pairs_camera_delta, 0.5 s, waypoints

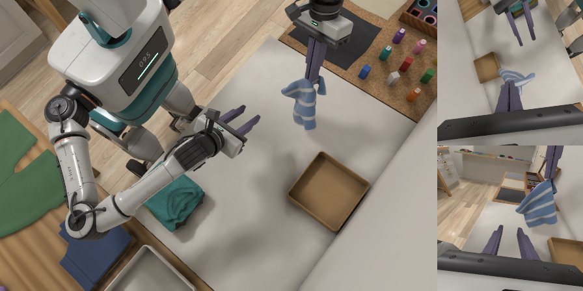R 84 -86 977, 57 -42 71, 77 57 -28, 40. L 234 -178 876, 5 64 77, -58 -61 54, 2. Base. Camera 1065, -10 -35 -93

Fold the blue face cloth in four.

R: position x=+0 y=+0 z=+0 | L: position x=+0 y=+0 z=+0 rotation rx=+0.0 ry=+0.1 rz=-0.1 grip=-1 | base forward=+0 left=+0 turn_left=+0.0
